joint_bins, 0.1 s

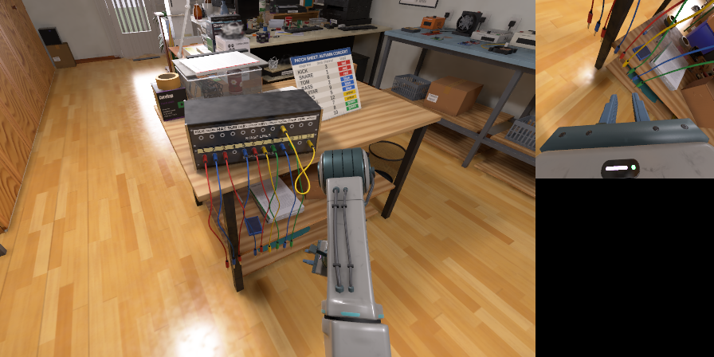R joints 15 63 -16 119 124 57 -34, 540 -118 487, 63 33 -70, 76 -42 49, 26. Torso joints 293. Base. Head -11 39. Camera 8 134 1316, 76 -15 -63, -19 -98 0

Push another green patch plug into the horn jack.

134 142 139 113 141 126 146 59 128 128 128 128 128 128
